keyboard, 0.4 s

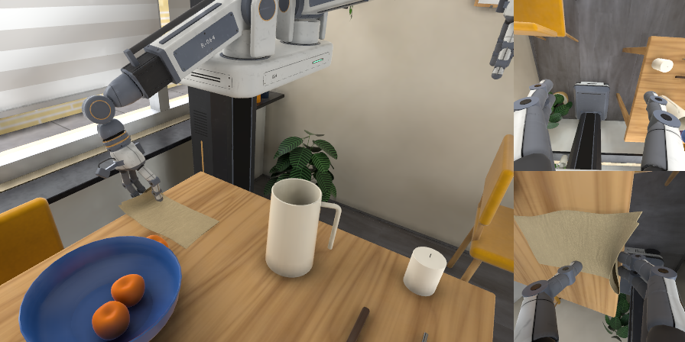R -262 490 706, 38 92 -5, -77 35 53, 50, tips 0 -34 145, 12 33 147, -12 33 147. L 529 139 727, 0 100 0, -57 0 -82, 126, tips 0 75 145, 12 -74 147, -12 -74 147. Camera 1243, 2 50 87, 100 -3 0

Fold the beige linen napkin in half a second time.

R> a3 f1 w2 e1 j2 x15 thumb 0 7 0 index 0 -6 0 middle 0 -6 0
